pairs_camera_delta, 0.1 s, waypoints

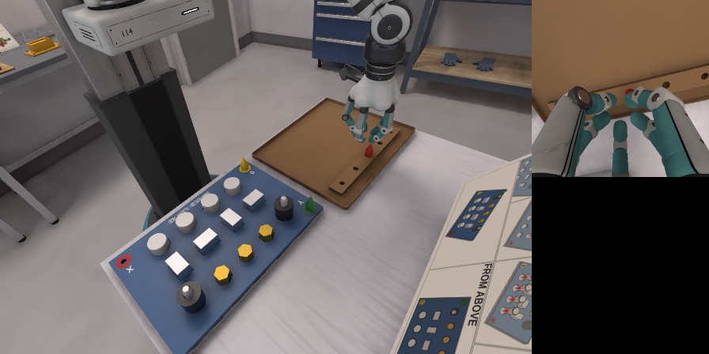R 249 -110 671, 8 70 71, 93 21 -31, 26, tips 0 -21 147, 20 -7 147, 12 17 146, -12 17 147, -20 -6 147. Camera 513, -8 -70 -71

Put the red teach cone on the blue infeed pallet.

position x=+21 y=+7 z=+9 rotation rx=+0.2 ry=+0.8 rz=+0.2 grip=-1 thumb thumb_x=+0 thumb_y=-1 thumb_z=+0 index index_x=+0 index_y=+0 index_z=+0 middle middle_x=+0 middle_y=+0 middle_z=+0 ring ring_x=+0 ring_y=+0 ring_z=+0 little little_x=+0 little_y=+0 little_z=+0
